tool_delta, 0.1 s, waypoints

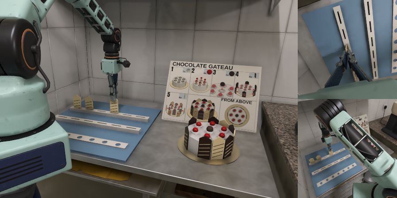R -160 341 993, 0 100 1, -30 1 -96, 3. Base. Camera 1251, 1 33 94, 100 -2 0

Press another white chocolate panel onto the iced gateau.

R504502478500500500497 B501500500
